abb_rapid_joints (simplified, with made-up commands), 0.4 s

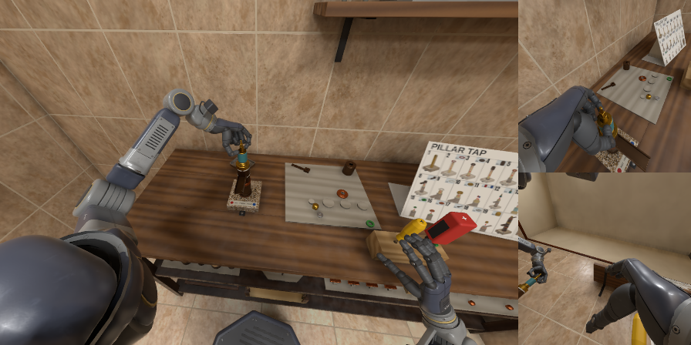R joints 84 -6 -34 87 127 -103 -97, 377 -236 175, 70 71 7, -12 2 99, 96, tips 15 -12 123, 21 106 124, 4 106 125, -13 107 122, -28 104 102. L joints 55 74 -56 80 93 -82 6, 545 227 250, -17 -43 -89, -92 39 -1, 15, tips 17 -25 107, 17 -68 108, 6 -44 67, -10 -41 60, -21 -40 54. Torso joints 548. Base. Head 18 44. Camera 111 26 614, 68 22 -70, 31 -95 0
T_ROB_R: MoveAbsJ [84.3,-5.8,-33.7,86.7,127.1,-103.0,-97.0], v10, fine, tool0;
T_ROB_R: g_MoveTo 96.0;
T_ROB_R: Set_thumb [15.0,-12.1,123.1];
T_ROB_R: Set_index [21.1,105.7,124.2];
T_ROB_R: Set_middle [4.0,106.4,125.3];
T_ROB_R: Set_ring [-12.5,106.7,121.6];
T_ROB_R: Set_little [-28.1,104.4,102.2];
T_ROB_L: MoveAbsJ [54.5,73.7,-55.6,80.1,92.6,-82.0,5.5], v10, fine, tool0;
T_ROB_L: g_MoveTo 15.3;
T_ROB_L: Set_thumb [17.0,-25.2,106.8];
T_ROB_L: Set_index [17.1,-67.5,107.8];
T_ROB_L: Set_middle [6.5,-43.6,67.5];
T_ROB_L: Set_ring [-10.1,-41.5,59.9];
T_ROB_L: Set_little [-21.5,-40.4,54.1];
Set_torso [548.4];
Set_base [0.0,0.0,0.0];
Set_head [18.0,44.0];

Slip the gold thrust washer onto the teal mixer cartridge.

T_ROB_R: Set_thumb [14.9,-12.0,123.1];
T_ROB_R: Set_index [21.1,105.6,124.3];
T_ROB_R: Set_ring [-12.6,106.7,121.6];
T_ROB_L: MoveAbsJ [54.5,73.7,-55.5,79.7,92.7,-82.2,5.1], v10, fine, tool0;
T_ROB_L: g_MoveTo 20.3;
T_ROB_L: Set_thumb [17.0,-21.3,106.5];
T_ROB_L: Set_index [17.1,-70.7,108.0];
T_ROB_L: Set_middle [6.5,-43.6,66.5];
T_ROB_L: Set_ring [-10.1,-41.5,58.9];
T_ROB_L: Set_little [-21.5,-40.4,53.1];
Set_base [0.0,-0.2,0.0];
